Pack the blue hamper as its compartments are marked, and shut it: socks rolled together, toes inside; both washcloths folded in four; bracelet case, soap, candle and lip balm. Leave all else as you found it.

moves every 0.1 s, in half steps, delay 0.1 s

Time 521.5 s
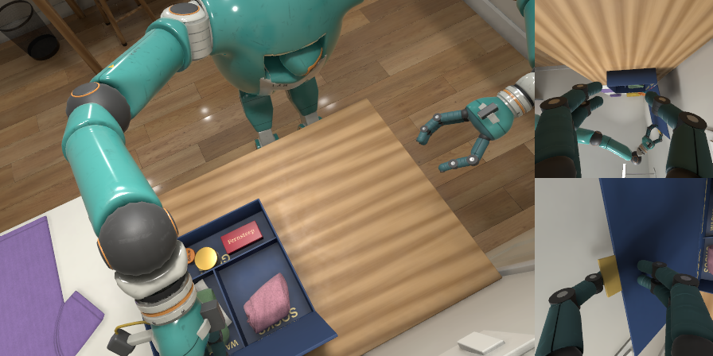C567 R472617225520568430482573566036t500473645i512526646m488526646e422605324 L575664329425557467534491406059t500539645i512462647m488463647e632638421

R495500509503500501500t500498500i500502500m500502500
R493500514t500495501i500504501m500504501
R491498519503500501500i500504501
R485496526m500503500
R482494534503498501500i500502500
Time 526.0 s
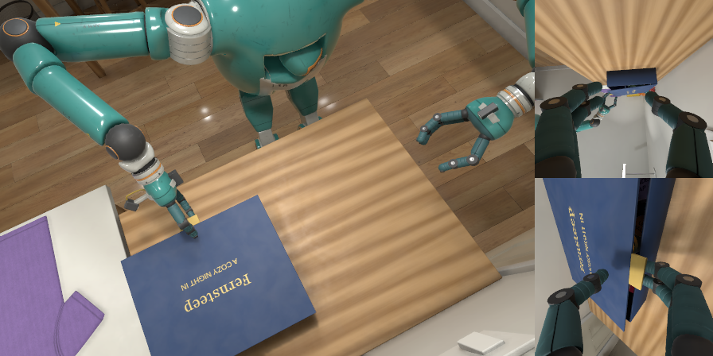C567 R438679295533580449457561567044t500469646i512530646m488530646e366615376 L575664329425557467534491406059t500539645i512462647m488463647e632638421

R500516500497498499500
R500514500
R498512501
R500510500
R500508500
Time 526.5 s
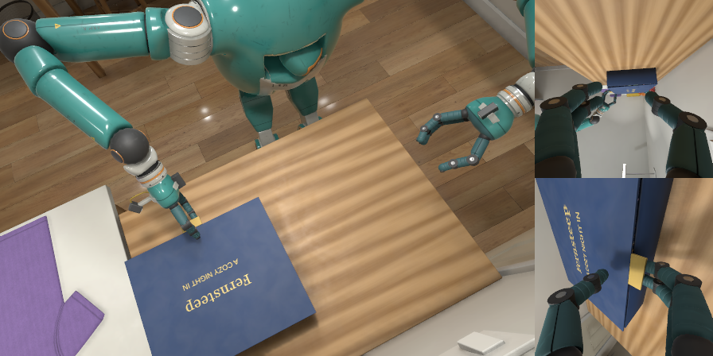C567 R438683296534579448457562566044t500469646i512530646m488530646e367615375 L575664329425557467534491406059t500539645i512462647m488463647e632638421

R500508500
R500508500i500499501
R500508500
R500508500
R500508500i500501500
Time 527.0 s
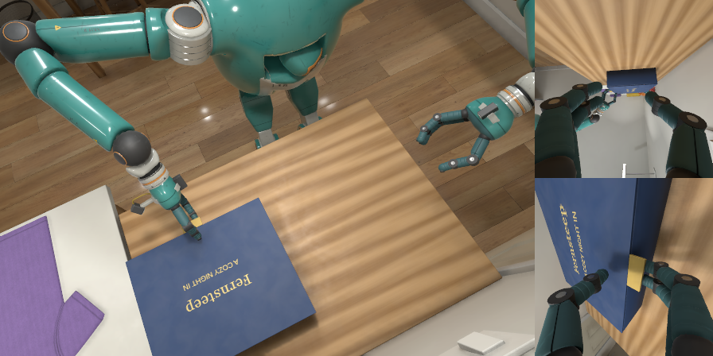C567 R438686296534579448457562566043t500469646i512529647m488530646e367615374 L575664329425557467534491406059t500539645i512462647m488463647e632638421

R500506500
hold
hold
R497500503t500498500i500501500m500501501e496506506
R494500507t500490500i500509500m500509501
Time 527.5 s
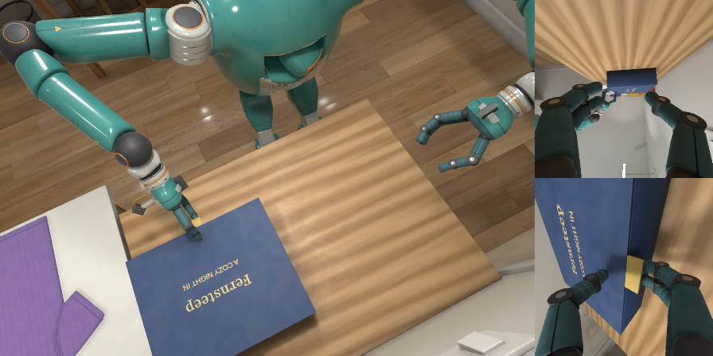C567 R438687296533579449457561566044t500469646i512530647m488530646e367615373 L575664329425557467534491406059t500539645i512462647m488463647e632638421

R493498509t500482500i500518500m500518500
R491500510t500476500i500525500m500524500
R493500509t500480499i500521499m500521499
R493500509t500487499
R493498509
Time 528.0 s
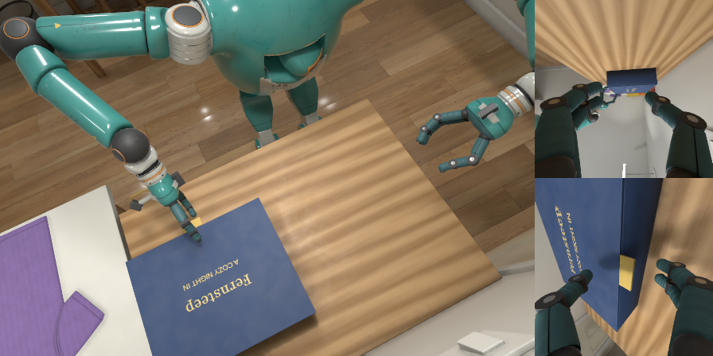C567 R436687298533579448457562566093t500444646i512555647m488555647e366615377 L575664329425557467534491406059t500539645i512462647m488463647e632638421

R493496509t500498500m500502500
R493488509503504501500
R494474507505508502500
R494458507509512505500
R491446508509516507500
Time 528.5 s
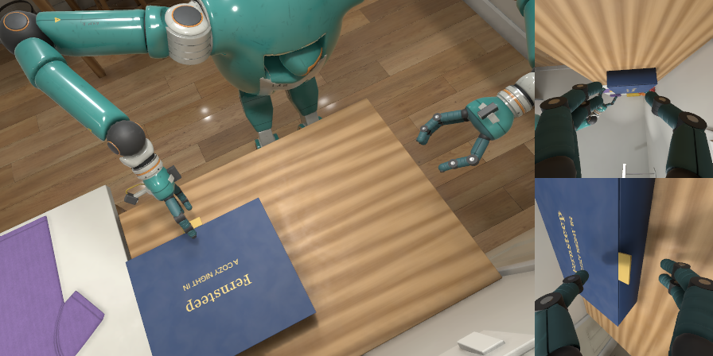C567 R434682300530581449459559569100t500441645i512558646m488558647e365615381 L575664329425557467534491406059t500539645i512462647m488463647e632638421

R491442508509516505500e497506508
R490442507508514503500
R490440502508514503500
R490440502509514505500
R491440504508514503500
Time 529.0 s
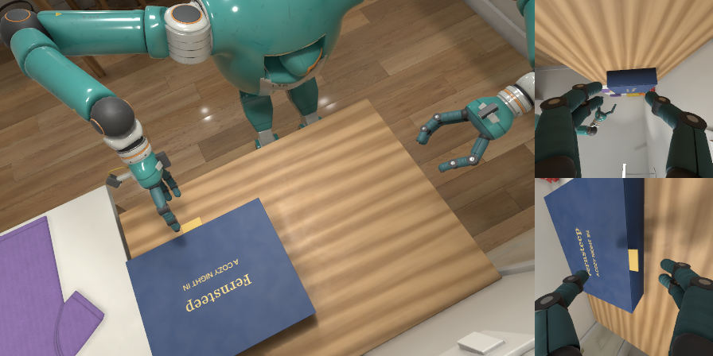C567 R431666303520586452467552579100t500441645i512558646m488558647e365615382 L575664329425557467534491406059t500539645i512462647m488463647e632638421

R492442506508514503500
R492442506508514503500
R492444506508514503500
R493454505505512502500
R495468504503508501500
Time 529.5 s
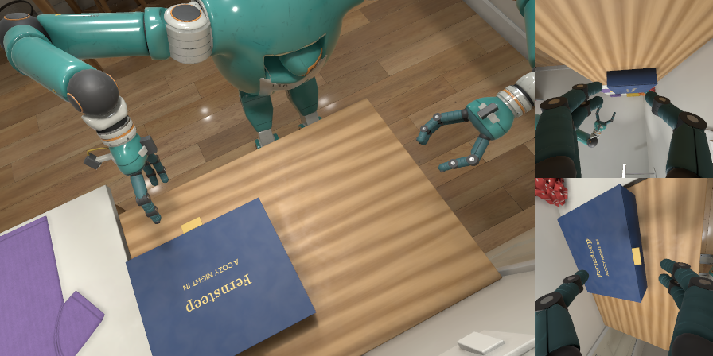C567 R428650304511589457477545586100t500441645i512558646m488558647e366614378 L575664329425557467534491406059t500539645i512462647m488463647e632638421

R497482503
hold
hold
hold
hold
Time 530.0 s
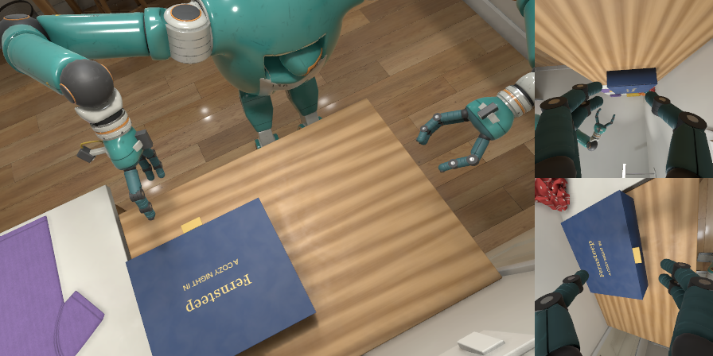C567 R427647305510590457479544587100t500441645i512558646m488558647e367614377 L575664329425557467534491406059t500539645i512462647m488463647e632638421

hold
hold
hold
hold
hold
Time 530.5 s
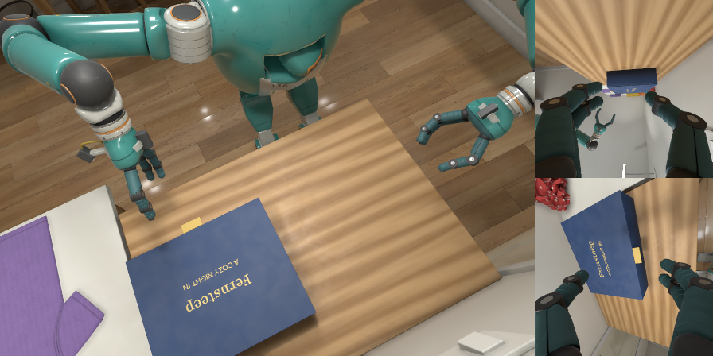C567 R427647305510590457479544587100t500441645i512558646m488558647e367614377 L575664329425557467534491406059t500539645i512462647m488463647e632638421

done
